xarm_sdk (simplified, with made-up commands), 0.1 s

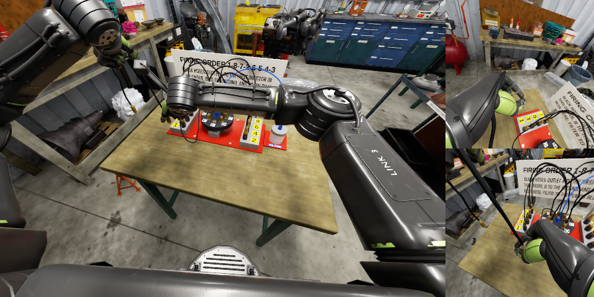R 502 233 248, 1 65 -76, 99 -14 -10, 0, tips 12 40 123, 17 50 124, 6 43 69, -10 40 61, -21 40 55. L 590 307 407, 74 -19 -64, -22 -97 4, 0, tips 16 -40 122, 17 -55 123, 6 -44 67, -10 -41 59, -21 -40 54. Base. Head 3 49. Camera 102 8 569, 65 3 -76, 6 -100 0
right.set_servo_cartesian([502.4, 232.5, 248.4, -172.8, -39.7, 77.4])
right.set_gripper_position(0)
right.move_thumb(12.3, 40.0, 123.2)
right.move_index(17.0, 50.2, 124.4)
right.move_middle(6.2, 43.3, 68.8)
right.move_ring(-9.8, 40.0, 61.4)
right.move_little(-21.4, 39.6, 55.3)
left.set_servo_cartesian([590.2, 306.8, 406.9, 176.8, -49.9, -10.4])
left.set_gripper_position(0)
left.move_thumb(15.5, -39.7, 122.3)
left.move_index(16.8, -54.8, 123.5)
left.move_middle(6.4, -43.5, 66.9)
left.move_ring(-9.7, -40.8, 59.3)
left.move_little(-20.9, -39.9, 53.8)
base.move(0.0, 0.0, 0.0)
head.move(3.2, 49.3)

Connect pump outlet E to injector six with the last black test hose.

right.set_servo_cartesian([502.3, 231.6, 249.5, -172.8, -39.7, 77.4])
right.move_thumb(14.8, 42.2, 124.2)
right.move_index(16.6, 50.7, 125.2)
right.move_middle(5.7, 43.8, 74.8)
right.move_ring(-9.8, 40.0, 66.2)
right.move_little(-21.4, 38.9, 59.8)
left.set_servo_cartesian([589.4, 305.7, 408.3, 176.8, -49.8, -10.5])
left.move_thumb(15.5, -36.7, 123.3)
left.move_index(15.7, -57.8, 124.5)
left.move_middle(6.3, -43.4, 66.1)
left.move_ring(-9.7, -41.4, 59.3)
left.move_little(-20.4, -40.0, 53.7)
base.move(0.0, 0.1, 0.0)
head.move(3.0, 49.3)
